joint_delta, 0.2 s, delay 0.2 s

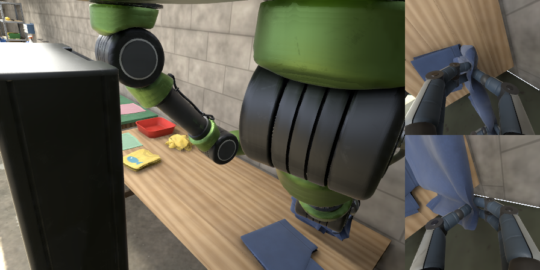R joints -15 42 59 2 -97 28, 784 -62 336, 66 -10 -74, 72 -20 67, 1, tips 0 -9 142, 12 10 145, -12 10 145. L joints -4 40 61 22 -52 147, 808 140 335, 23 -3 -97, 84 -49 22, 2, tips 0 7 141, 12 -11 145, -12 -12 145. Torso joints 833. Base. Camera -147 -332 850, 58 71 -39, 79 -61 7

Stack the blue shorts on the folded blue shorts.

R508538412504534485499t500520489i500482491m500483492 L498520443510540483498t500481490i500517492m500517492 B500500500
